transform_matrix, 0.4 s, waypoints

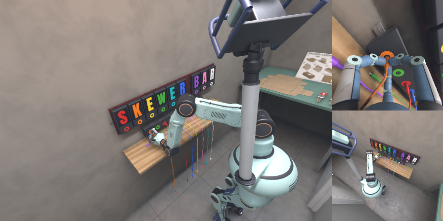R 568 305 866, 100 -4 -5, 0 -86 50, 6, tips 0 -13 131, 9 5 132, -9 6 132. Base. Camera -244 711 1661, 68 -47 -56, -62 -78 -10
matrix: 0.065 -0.005 0.998 0.568 0.502 -0.864 -0.037 0.305 0.862 0.503 -0.054 0.866; gripper: 0.006; thumb: 0.000 -0.013 0.131; index: 0.009 0.005 0.132; middle: -0.009 0.006 0.132
base: 0.000 0.000 0.000

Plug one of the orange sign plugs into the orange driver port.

matrix: 0.064 -0.003 0.998 0.585 0.502 -0.864 -0.035 0.304 0.863 0.503 -0.054 0.866; gripper: 0.020; thumb: 0.000 0.009 0.111; index: -0.019 -0.011 0.097; middle: 0.020 -0.011 0.097
